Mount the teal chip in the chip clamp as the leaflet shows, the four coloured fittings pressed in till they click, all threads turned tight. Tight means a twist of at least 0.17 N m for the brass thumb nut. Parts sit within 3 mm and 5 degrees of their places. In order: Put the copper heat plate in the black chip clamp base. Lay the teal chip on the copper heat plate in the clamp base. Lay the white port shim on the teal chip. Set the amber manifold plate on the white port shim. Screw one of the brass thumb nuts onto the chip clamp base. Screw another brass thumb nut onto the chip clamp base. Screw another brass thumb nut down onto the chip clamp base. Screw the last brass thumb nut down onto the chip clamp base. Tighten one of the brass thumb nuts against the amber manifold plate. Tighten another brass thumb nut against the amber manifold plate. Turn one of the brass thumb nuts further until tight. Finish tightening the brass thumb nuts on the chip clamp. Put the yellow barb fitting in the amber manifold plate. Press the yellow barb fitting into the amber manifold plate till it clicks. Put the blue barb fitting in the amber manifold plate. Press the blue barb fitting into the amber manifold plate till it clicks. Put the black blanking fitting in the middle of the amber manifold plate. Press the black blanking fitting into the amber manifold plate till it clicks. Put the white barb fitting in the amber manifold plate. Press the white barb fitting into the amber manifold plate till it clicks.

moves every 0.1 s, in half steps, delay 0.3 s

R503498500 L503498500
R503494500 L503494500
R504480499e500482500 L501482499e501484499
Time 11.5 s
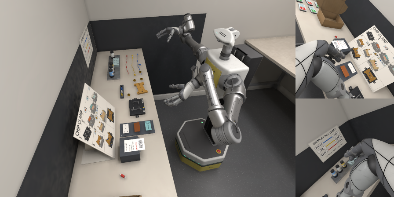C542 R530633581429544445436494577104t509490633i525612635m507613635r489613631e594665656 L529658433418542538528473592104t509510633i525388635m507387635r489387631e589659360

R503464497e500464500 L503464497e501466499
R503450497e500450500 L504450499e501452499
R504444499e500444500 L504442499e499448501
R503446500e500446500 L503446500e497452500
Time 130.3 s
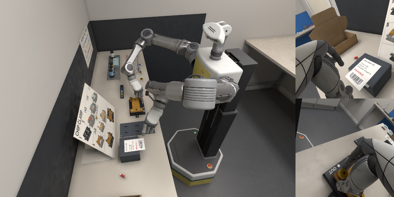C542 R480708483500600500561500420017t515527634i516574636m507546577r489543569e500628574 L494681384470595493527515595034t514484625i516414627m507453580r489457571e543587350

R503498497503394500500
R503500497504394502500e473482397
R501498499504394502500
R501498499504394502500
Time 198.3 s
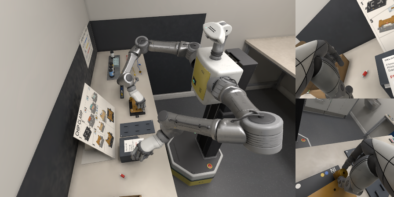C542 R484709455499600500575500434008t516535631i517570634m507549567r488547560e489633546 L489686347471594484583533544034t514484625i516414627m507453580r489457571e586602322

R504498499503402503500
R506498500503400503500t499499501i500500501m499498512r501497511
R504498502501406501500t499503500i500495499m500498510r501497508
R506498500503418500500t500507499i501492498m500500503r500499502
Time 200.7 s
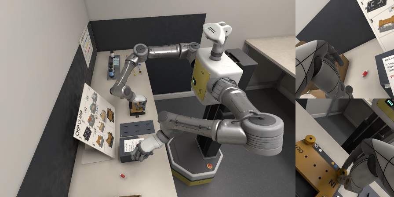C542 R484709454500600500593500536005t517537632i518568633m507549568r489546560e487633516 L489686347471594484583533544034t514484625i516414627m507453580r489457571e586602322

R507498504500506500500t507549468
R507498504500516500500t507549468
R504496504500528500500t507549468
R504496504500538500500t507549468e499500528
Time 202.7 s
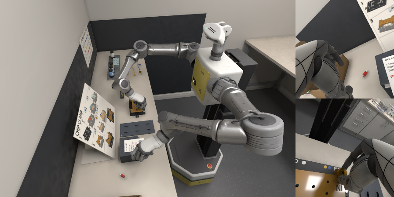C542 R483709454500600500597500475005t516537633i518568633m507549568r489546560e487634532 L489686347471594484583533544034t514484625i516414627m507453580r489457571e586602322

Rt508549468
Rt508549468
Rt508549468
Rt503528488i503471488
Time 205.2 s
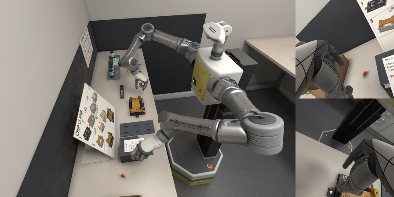C542 R482697500475597498597525494021t514525634i517576635m507547580r489544571e501617572 L489686347471594484583533544034t514484625i516414627m507453580r489457571e586602322

R495506636517456495500
R495508636516456491500
R495512636515456486500
R495514636513458482500
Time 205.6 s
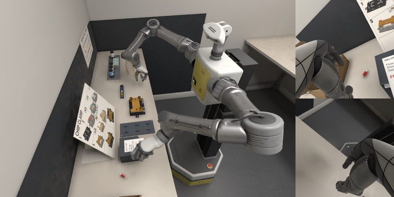C542 R481697527471596497592529526021t514525634i517576635m507547580r489544571e512613586 L489686348471594484583533544034t514484625i516414627m507453580r489457571e586602322

R494516634512456481500e530502527
R494516634511456479500e526502522
R496514624509458481500e523504519
R496514607508464482500e521504516
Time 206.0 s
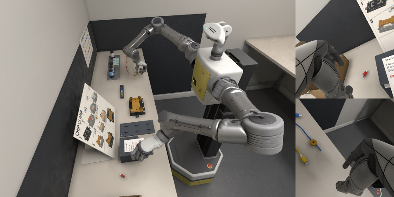C542 R480699551479598497583519552021t514525634i517576635m507547580r489544571e522613596 L489686347470594484583533544034t514484625i516414627m507453580r489457571e586602322

R497510585506472486500e512506510
R498506557503480492500e508500506
R500502533502490496500e501500501
R501500513501496499500
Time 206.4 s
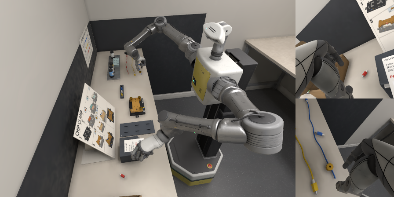C542 R479703580495600499563504577021t514525634i517576635m507547580r489544571e528614601 L489686348471594484583533544034t514484625i516414627m507453580r489457571e586602322

hold
hold
hold
hold
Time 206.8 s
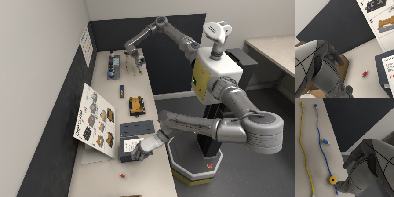C542 R478704588500600499556500583021t514525634i517576635m507547580r489544571e530614602 L489686348471594484583533544034t514484625i516414627m507453580r489457571e586602322

hold
R503498497
hold
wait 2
R501516499
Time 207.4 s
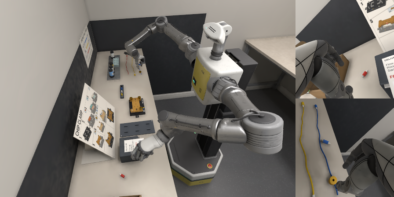C542 R478704588500600500556500583021t514525634i517576635m507547580r489544571e530614602 L489686348471594484583533544034t514484625i516414627m507453580r489457571e586602322

R501536499
R501552499
R503556500
R503544500
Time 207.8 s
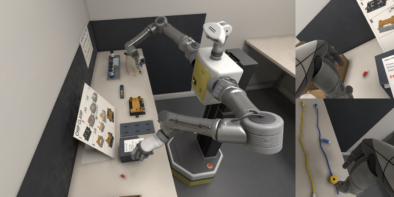C542 R478706587500600500556500583021t514525634i517576635m507547580r489544571e529614602 L489686348471594484583533544034t514484625i516414627m507453580r489457571e586602322

R503528500
R503512500
hold
hold
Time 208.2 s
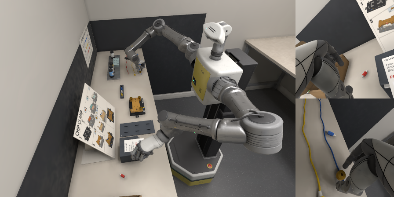C542 R478716587500600500556500583021t514525634i517576635m507547580r489544571e526619601 L489686348471594484583533544034t514484625i516414627m507453580r489457571e586602322

Rt500502500i499498500
Rt501506500i500495500
Ri500495500
Rt501505500i500494500
Rt501505500i500495500
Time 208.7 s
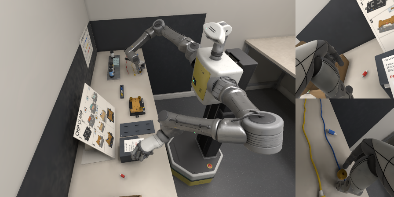C542 R478717587500600500556500583019t514526635i516576636m507547580r489544571e525620600 L489686348471594484583533544034t514484625i516414627m507453580r489457571e586602322

Ri500494500
Rt500503499i500497499
Rt501509497i502491497m500500498r500500498
Rt501515495i502485495m500500496r500500497
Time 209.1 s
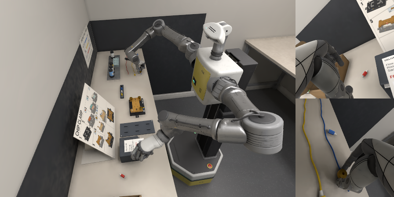C542 R478717587500600500556500583011t515532635i516570636m507547580r489544571e525620600 L489686348471594484583533544034t514484625i516414627m507453580r489457571e586602322

Rt502517495i503483495r500500497
R501496499t501517495m500500497r500500497
R501482499t501517495m500500497r500500497
R502462496500498500500t501517495m500500497r500500497
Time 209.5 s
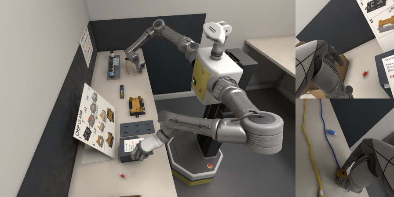C542 R478717587500600500556500583008t516533634i516568635m507548578r489544569e525620600 L489686348471594484583533544034t514484625i516414627m507453580r489457571e586602322

R501442475501484504500t502517495m500500497r500501497
R499434446501466510500t502517495m500500497r500501497
R497446412502446514500t502517495m500500497r500501497
R497466388504430519500t502517495i502484494m500500497r500501497e484470477
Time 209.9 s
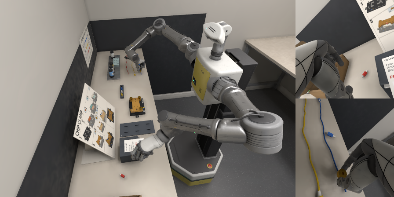C542 R478713587500600500555500584008t516533634i517567636m507548574r489544565e526618601 L489686348471594484583533544034t514484625i516414627m507453580r489457571e586602322

R496480375506422521500t502517495m500500497
R495482374510422523500t502517495m500501497r500501498
R495482374513424520500t502517495r500501499
R495482374515424519500t502517495
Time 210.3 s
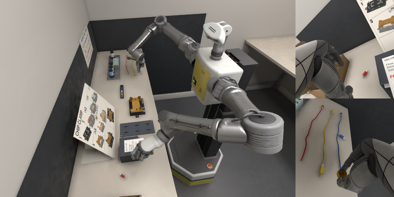C542 R477704571490600500523503597008t516533634i517567635m507548571r489545562e527612599 L489686348471594484583533544034t514484625i516414627m507453580r489457571e586602322

R496486375518422516500t502517495
R493488375519422512500t502517495e436486420
R492492374521424508500t502517495e437484411
R492494374521424505500t502517495e447484413
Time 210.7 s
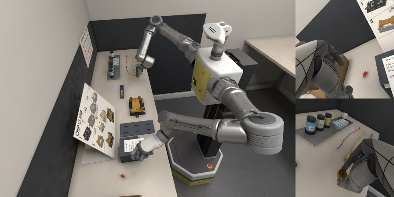C542 R475700541474597499461491592009t516533634i517567635m507549568r489546560e517609589 L489686347471594484583533544034t514484625i516414627m507453580r489457571e586602322

R492496377521424499500t502517495e459484421
R490498378521424497500t502517495e469480428
R490500378520424492500t502517495e477478434
R489502376519422488500t502517495
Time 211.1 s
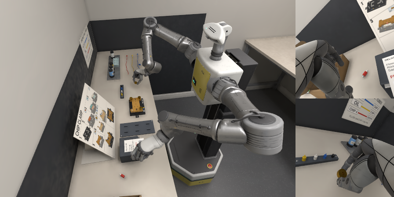C542 R473699518470595498424477561009t516533634i517567635m507549568r489546560e505606572 L489686347471594484583533544034t514484625i516414627m507453580r489457571e586602322

R486504376516422482500
R485506378515422481500
R485506378511422479500e493480449
R486506382509422478500e494480440
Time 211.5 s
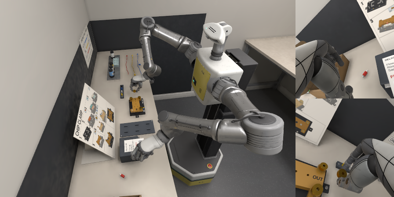C542 R471699489478597499403478501009t516533634i517567635m507549568r489546560e499601557 L489686347471594484583533544034t514484625i516414627m507453580r489457571e586602322

R488504396504432480500e494484440
R488500413499444484500
R489498442498460489500
R491496464496476493500
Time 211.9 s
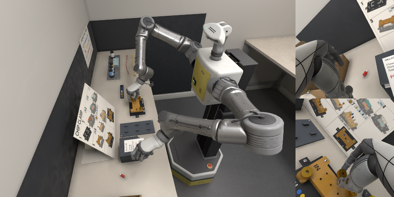C542 R469702464493600502415495447009t516533634i517567635m507549568r489546560e498596544 L489686347471594484583533544034t514484625i516414627m507453580r489457571e586602322

R495496486496490496500
hold
hold
R500498503
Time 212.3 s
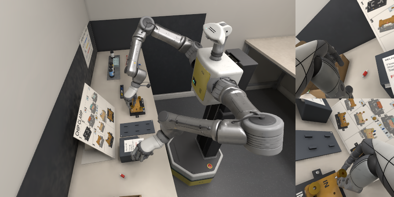C542 R468702452500600501431501428009t516533634i517567635m507549568r489546560e497594534 L489686347471594484583533544034t514484625i516414627m507453580r489457571e586602322

hold
R501506504
R501514507499500501500
R503516509
R503514506
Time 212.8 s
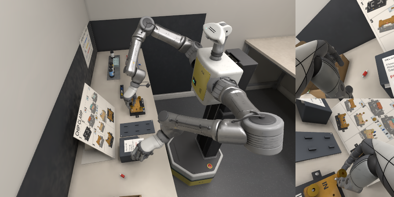C542 R468702452500600501431501427009t516533634i517567635m507549568r489546560e497594534 L489686347471594484583533544034t514484625i516414627m507453580r489457571e586602322

R503508503
R501504501
R503502500
R504502502
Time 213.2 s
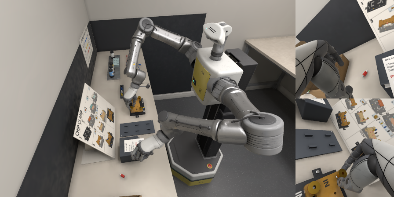C542 R468705452500600500431500427009t516533634i517567635m507549568r489546560e496597535 L489686347471594484583533544034t514484625i516414627m507453580r489457571e586602322

R504502502
R504502504
R501502504
R501502504
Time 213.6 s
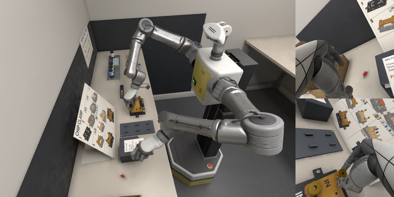C542 R468706452500600500431500427009t516533634i517567635m507549568r489546560e496597535 L489686347471594484583533544034t514484625i516414627m507453580r489457571e586602322

R501504501
R504504502
hold
hold
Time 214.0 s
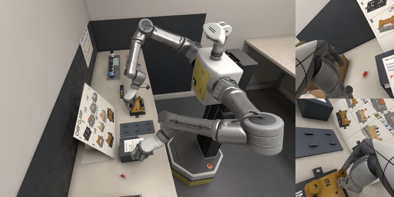C542 R468707452500600500431500427009t516533634i517567635m507549568r489546560e495598535 L489686347471594484583533544034t514484625i516414627m507453580r489457571e586602322

hold
hold
R503498503
R504498504
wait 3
R503498503500516500500
R503498503500534500500
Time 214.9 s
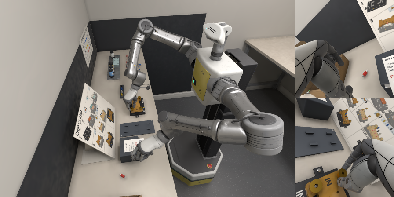C542 R468707452500600500431500427008t516534634i517568635m507549568r489546560e495599535 L489686347471594484583533544034t514484625i516414627m507453580r489457571e586602322

R503498503500558500500e491516473
R503498503500578500500
R504498502500596500500
R504500502501606501500e493514411
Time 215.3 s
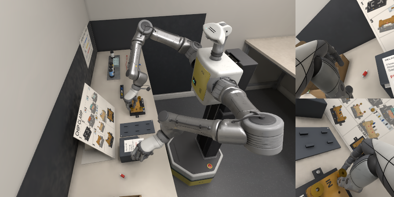C542 R468707453500600500421500439008t516534634i517568635m507549568r489546560e494600535 L489686347471594484583533544034t514484625i516414627m507453580r489457571e586602322

R503500500501610501500
R503498500501610501500
R503498500503612500500i501485496
R501498501503612500500
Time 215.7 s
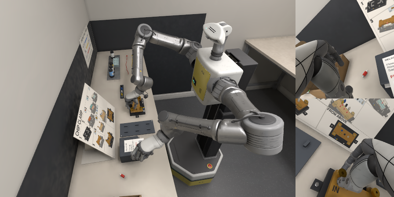C542 R468708453500600499400500504008t516534634i517567635m507549568r489546560e493603523 L489686347471594484583533544034t514484625i516414627m507453580r489457571e586602322

R501500501500610500500
R501500501500610500500
R501500501500612500500
R500500500500612500500
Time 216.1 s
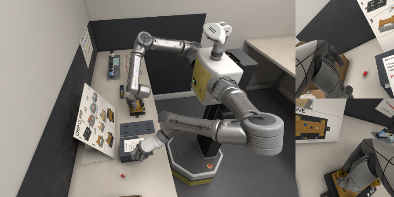C542 R468707452500600500432500573008t516533634i517567635m507549568r489546560e493609507 L489686347471594484583533544034t514484625i516414627m507453580r489457571e586602322

R499500501500612500500e497560479
R500500503499610499500
R500500503499610499500
R500500503499612499500
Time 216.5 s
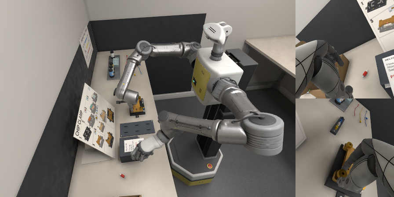C542 R468708452499600500504500600008t516534634i516567636m507549568r489546560e492621499 L489686347471594484583533544034t514484625i516414627m507453580r489457571e586602322

R500500503499612501500
R498500504499612501500
R498500504497612500500
R498500504497612500500
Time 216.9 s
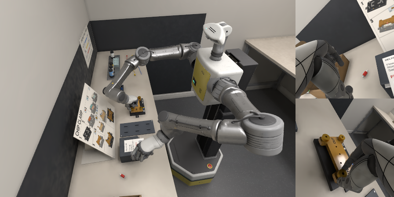C542 R468708452500600501567499574008t516534634i516567636m507549568r489546560e490632501 L489686347471594484583533544034t514484625i516414627m507453580r489457571e586602322

R500500506497612500500e491512599 Le493500501
R500500506497612500500
R500500506497612500500
R500500506496612501500
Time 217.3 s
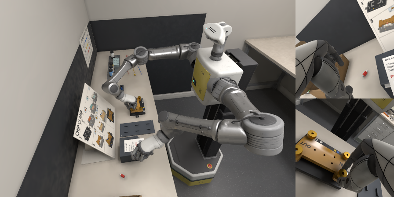C542 R468708452500600501600501495008t516534634i516567636m507549568r489546560e487638515 L489686347470594484583533544034t514484625i516414627m507453580r489457571e586602322

R500500506496612501500
R500500506496612501500
R500500506497612500500e520438566
R500500506497610500500
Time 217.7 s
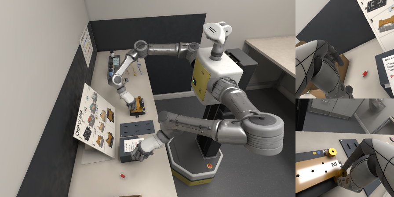C542 R468708452500600501567501426008t516534634i516567636m507549568r489546560e487636537 L489686347471594484583533544034t514484625i516414627m507453580r489457571e586602322

R501500504499596501500
R501500504497576503500i503484494
R501498504497544503500
hold
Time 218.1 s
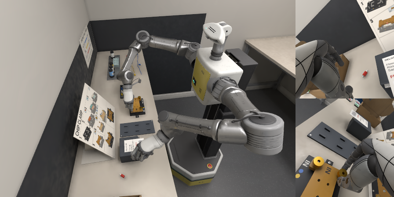C542 R468708452501600501495501400008t516535634i516568636m507549568r489546560e491623551 L489686347471594484583533544034t514484625i516414627m507453580r489457571e586602322

hold
Rt502513496i501486496
Rt502508498i501492498
Rt500502499i500497499
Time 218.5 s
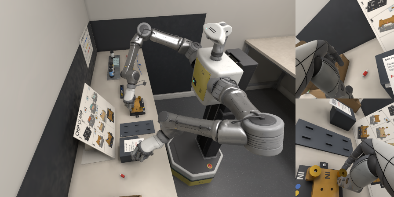C542 R468708452500600500469500405008t516535634i517568635m507549568r489546560e493607545 L489686347471594484583533544034t514484625i516414627m507453580r489457571e586602322

R500500503500498500500t500499500i501500500
R501500501500490500500
R501500501500482500500t500499500i501500500
R504500502500474500500i500501500
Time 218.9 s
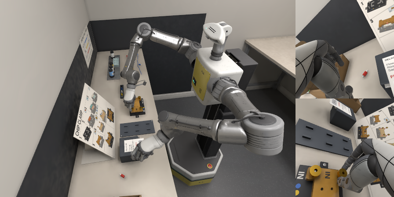C542 R468708452500600500470500405009t516534634i517569635m507549568r489546560e493607544 L489686347471594484583533544034t514484625i516414627m507453580r489457571e586602322

R503498500500462500500t500497500i500503500
R503498500500432500500t500496500i500504500
R501498501500402500500i500503500
R501500504500388500500t500497500i500501500m500499504r500499503
